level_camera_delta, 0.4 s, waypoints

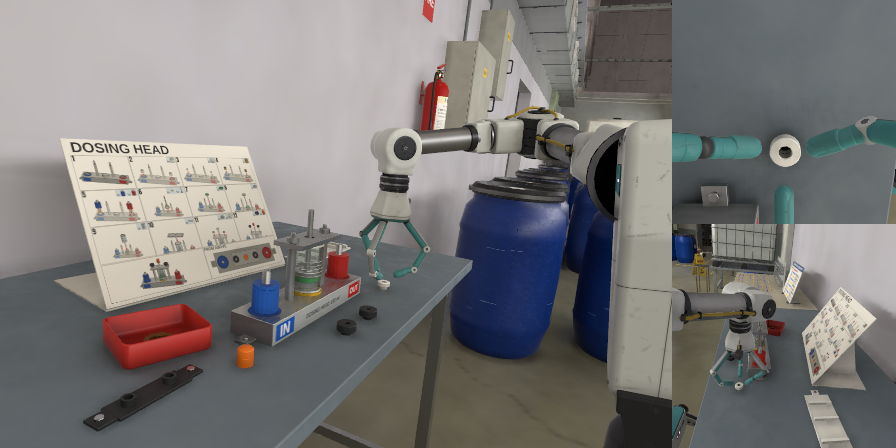R 126 301 913, 0 100 0, 52 0 -85, 38, tips 0 -26 168, 22 12 168, -22 13 168. Base. Camera 308, 2 19 98, 100 -9 0

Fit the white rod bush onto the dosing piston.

R500522500500500500499t500500499i500500500m500500500 B500500500
